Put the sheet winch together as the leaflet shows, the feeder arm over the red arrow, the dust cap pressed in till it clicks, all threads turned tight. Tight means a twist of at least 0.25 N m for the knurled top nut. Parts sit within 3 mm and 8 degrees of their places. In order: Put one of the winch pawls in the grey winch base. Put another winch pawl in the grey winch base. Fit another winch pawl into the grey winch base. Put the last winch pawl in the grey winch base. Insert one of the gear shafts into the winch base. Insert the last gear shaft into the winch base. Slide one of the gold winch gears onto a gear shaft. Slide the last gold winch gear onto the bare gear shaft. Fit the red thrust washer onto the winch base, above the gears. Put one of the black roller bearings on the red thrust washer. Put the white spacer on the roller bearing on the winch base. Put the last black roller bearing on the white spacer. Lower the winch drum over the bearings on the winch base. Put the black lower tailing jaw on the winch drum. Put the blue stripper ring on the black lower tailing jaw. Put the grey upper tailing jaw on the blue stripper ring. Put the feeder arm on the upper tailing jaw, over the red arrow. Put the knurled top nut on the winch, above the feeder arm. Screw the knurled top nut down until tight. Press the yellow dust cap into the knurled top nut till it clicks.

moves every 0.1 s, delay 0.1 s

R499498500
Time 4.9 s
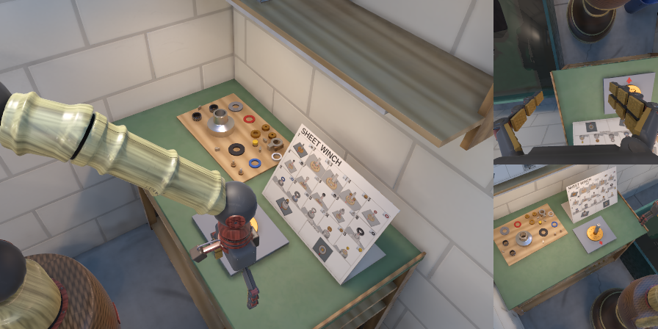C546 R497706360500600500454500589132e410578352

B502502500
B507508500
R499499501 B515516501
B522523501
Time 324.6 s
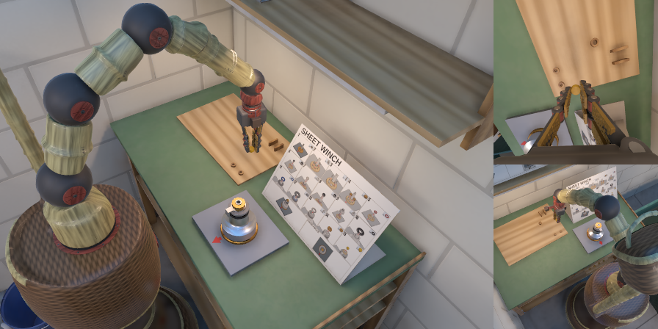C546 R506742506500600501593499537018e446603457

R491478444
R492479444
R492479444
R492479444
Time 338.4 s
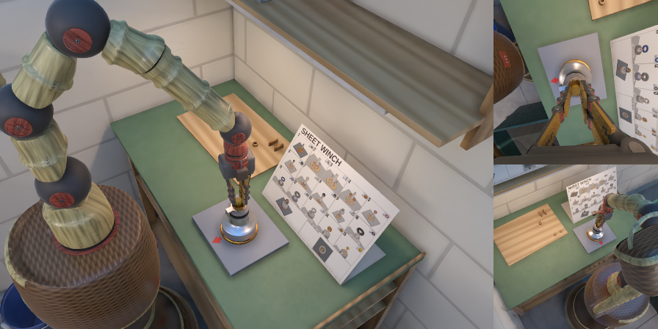C546 R496728438501600501593499537018e426583420

R500501499
R501501501
R502501503
R503501503
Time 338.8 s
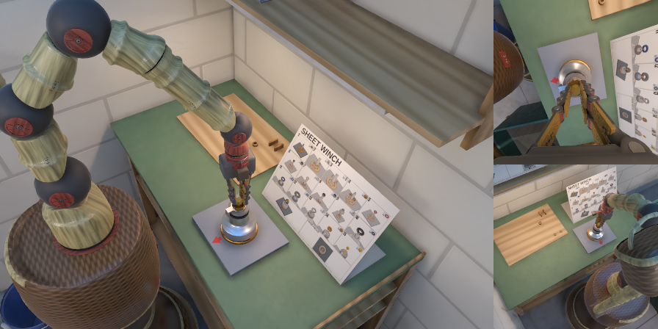C546 R496728438500600501593500537018e426583420

R504500503
R504500502
R504499501
R502497500
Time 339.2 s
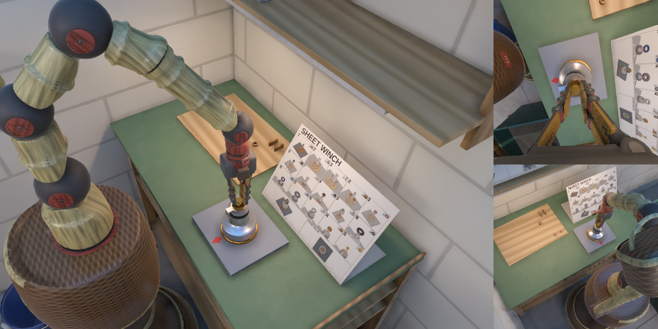C546 R496728438499600500593501537018e427583420

R501497499
R500497498
R499498498
R499499498500500499500
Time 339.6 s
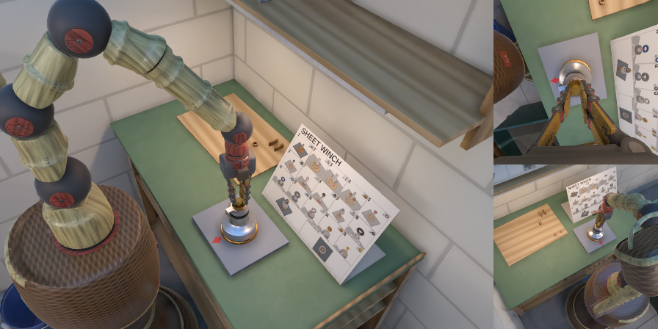C546 R496728438500600501593500537018e426583420

R499500498
R499501499
R499502499
R499501499
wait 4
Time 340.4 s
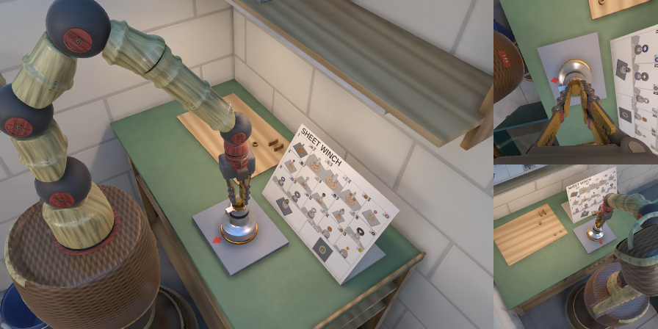C546 R496728438501600501593499537018e426583420

hold
R500501498
R501501497
R501501496
hold
R501501495
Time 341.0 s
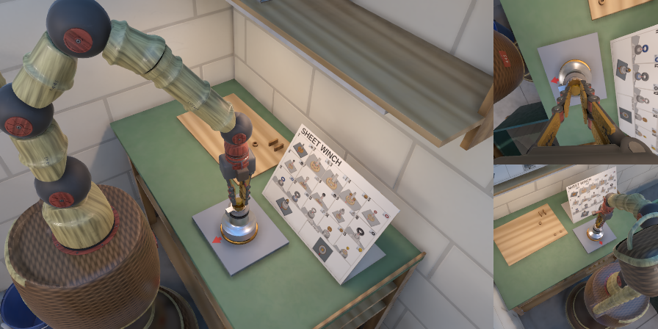C546 R496728437500600501593499537018e426583419

R501501494
R500499495
R499498497
R498498499
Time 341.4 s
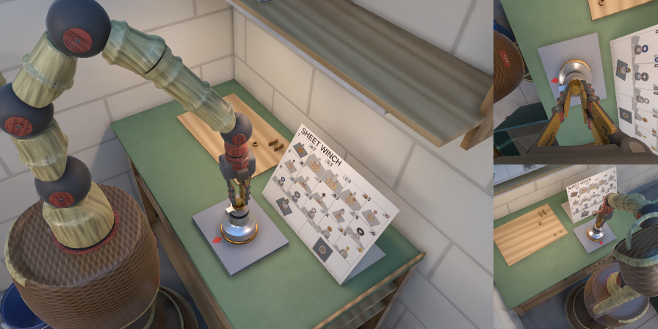C546 R496728437500600502593499537018e426583419

R498499500
R498500500
R499501500
R499502499
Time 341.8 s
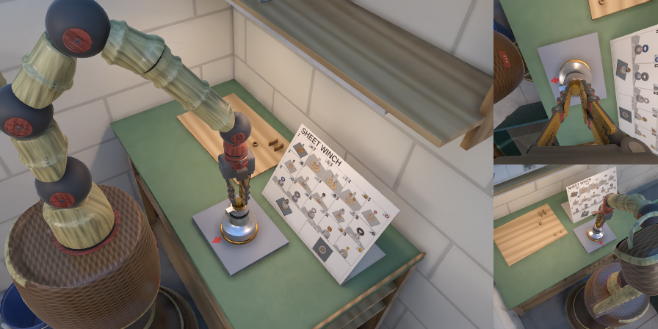C546 R496728437501600501593499537018e426583420

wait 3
R499501500
hold
R499501499
R498501498
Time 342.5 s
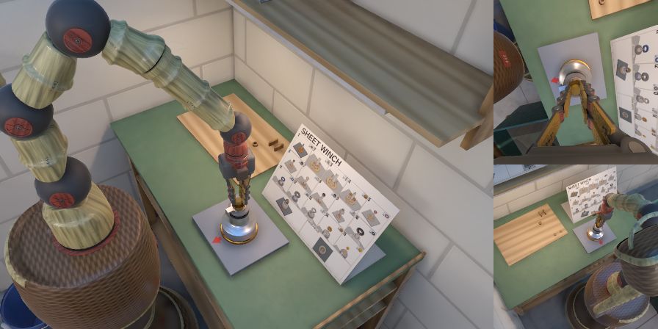C546 R496728438501600501593499537018e426583420

R497501497
hold
R496501497
R495502497
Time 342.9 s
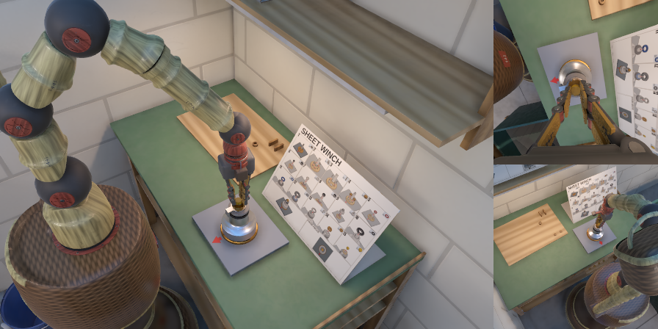C546 R496728437501600501593499537018e425582419

hold
R493501497
hold
R494502498
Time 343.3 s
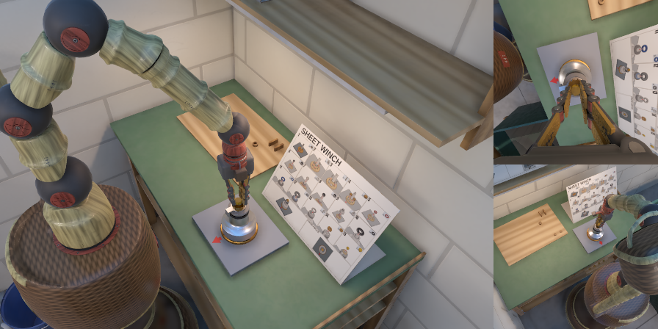C546 R496728437502600501593497537018e424582419

R495502499
R497502500
R498502500
R499502500
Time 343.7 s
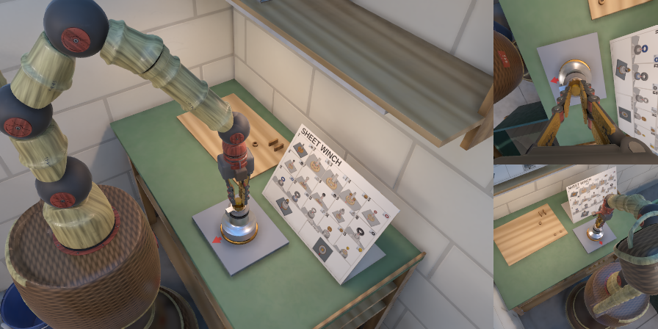C546 R496728438501600501593498537018e425582419

R500502500
R501502500
hold
hold
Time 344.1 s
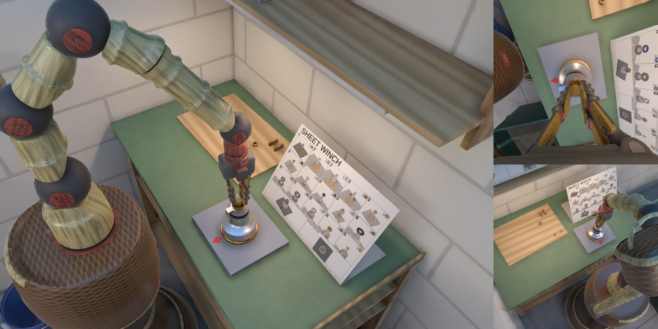C546 R496728438501600501593499537018e426583420

R500501499
R499501500
hold
R499501501
R498501502
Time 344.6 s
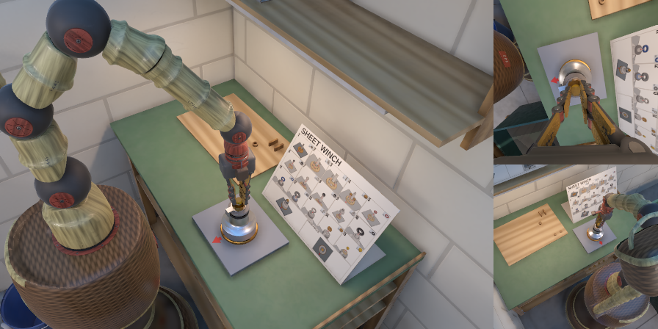C546 R496728438501600500593499537018e426583420

hold
R499501503
R499501504
R500500504
